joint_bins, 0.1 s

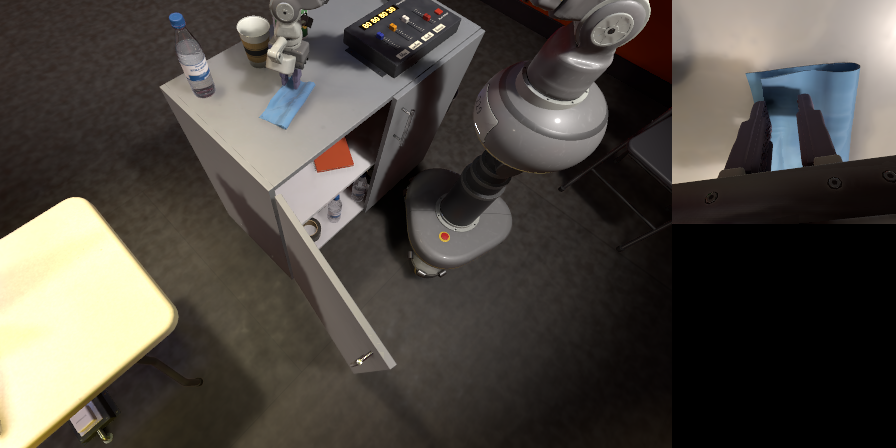R joints 14 75 17 46 -19 59 -72, 700 -88 844, 3 -1 -100, -95 31 -3, 26. Torso joints 155. Camera 585 684 1536, -3 -42 -90, -100 -3 5

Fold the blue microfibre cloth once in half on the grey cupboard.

128 128 128 128 128 128 128 71 128
